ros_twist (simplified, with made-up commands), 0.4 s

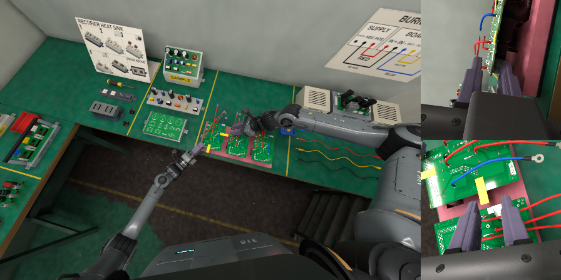R 479 -176 118, 21 57 -79, 87 -47 -12, 28. L 434 13 56, 62 -79 0, 0 0 -100, 24. Base. Camera 211 -7 817, 31 -4 -95, -14 -99 0

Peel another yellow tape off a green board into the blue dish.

right_twist: {linear: {x: -0.004, y: 0.078, z: -0.105}, angular: {x: 0.05, y: -0.28, z: 0.23}}
right_gripper: {position: 0.028}
left_twist: {linear: {x: 0.001, y: -0.001, z: 0.000}, angular: {x: 0.00, y: 0.00, z: 0.00}}
left_gripper: {position: 0.024}
cmd_vel: {linear: {x: 0.000, y: 0.000}, angular: {z: 0.000}}
